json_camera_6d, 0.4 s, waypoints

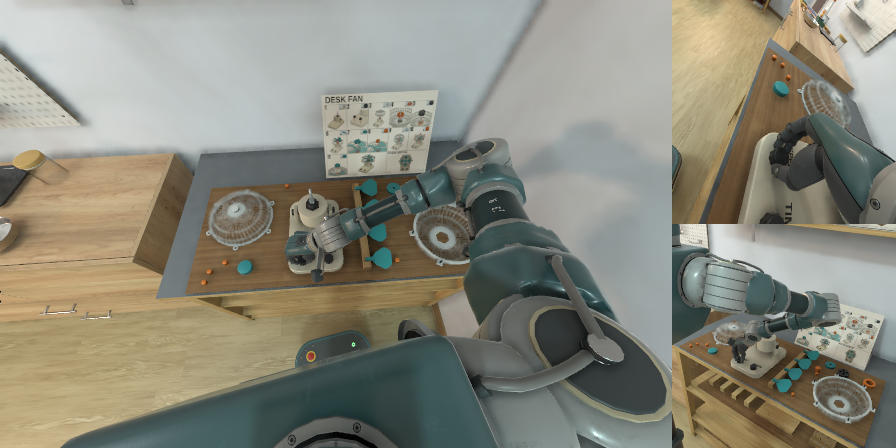R -108 113 712, 1 49 87, -98 -17 11, 20, tips 15 27 124, 27 61 125, 7 64 125, -11 43 56, -22 41 51. Base. Head -14 60. Camera 726, 0 -49 -87
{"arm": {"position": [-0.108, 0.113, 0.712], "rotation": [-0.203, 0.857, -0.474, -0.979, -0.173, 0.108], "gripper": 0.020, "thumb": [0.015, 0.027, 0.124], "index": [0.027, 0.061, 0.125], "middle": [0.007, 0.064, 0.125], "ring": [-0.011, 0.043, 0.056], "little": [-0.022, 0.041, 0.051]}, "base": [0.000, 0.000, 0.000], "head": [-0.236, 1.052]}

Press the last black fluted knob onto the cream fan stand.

{"arm": {"position": [-0.109, 0.111, 0.710], "rotation": [-0.201, 0.857, -0.474, -0.979, -0.170, 0.108], "gripper": 0.025, "thumb": [0.015, 0.025, 0.124], "index": [0.027, 0.064, 0.124], "middle": [0.007, 0.067, 0.125], "ring": [-0.011, 0.043, 0.056], "little": [-0.022, 0.041, 0.051]}, "base": [0.000, 0.000, 0.000], "head": [-0.235, 1.052]}
